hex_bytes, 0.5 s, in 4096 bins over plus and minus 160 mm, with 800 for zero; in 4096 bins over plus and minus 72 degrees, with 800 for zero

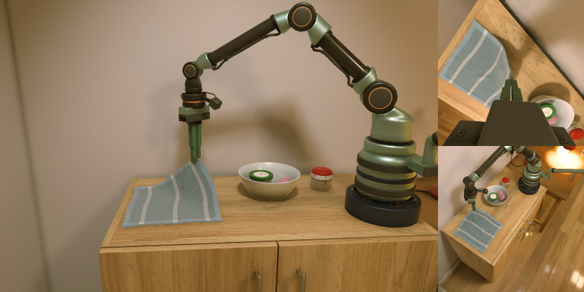R -67 292 950, 1 100 0, 73 -1 68, 3. Camera 409, 0 27 96, 100 0 0

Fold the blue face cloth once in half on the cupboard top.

902551684809802A22F66
